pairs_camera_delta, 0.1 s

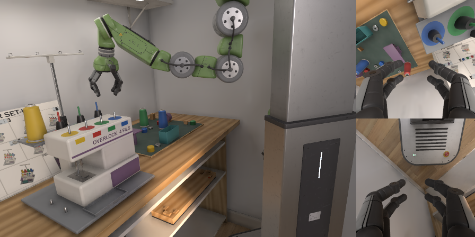R 505 224 1228, 7 96 28, -97 13 -20, 40, tips 18 -28 146, 18 28 147, -18 28 147, -18 -28 147. L -300 -114 973, -15 87 46, -84 13 -52, 53, tips 19 35 147, 18 -35 147, -18 -35 147, -18 35 147. Base. Camera 1236, -7 -96 -27

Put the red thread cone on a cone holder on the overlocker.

R: position x=+0 y=+0 z=+0 grip=+1 index index_x=+0 index_y=+0 index_z=+0 middle middle_x=+0 middle_y=+0 middle_z=+0 ring ring_x=+0 ring_y=+0 ring_z=+0 | L: position x=-9 y=+15 z=+56 rotation rx=+1.7 ry=+6.2 rz=+0.7 grip=+1 index index_x=+0 index_y=+0 index_z=+0 middle middle_x=+0 middle_y=+0 middle_z=+0 ring ring_x=+0 ring_y=+0 ring_z=+0 | base forward=+0 left=+0 turn_left=+0.0
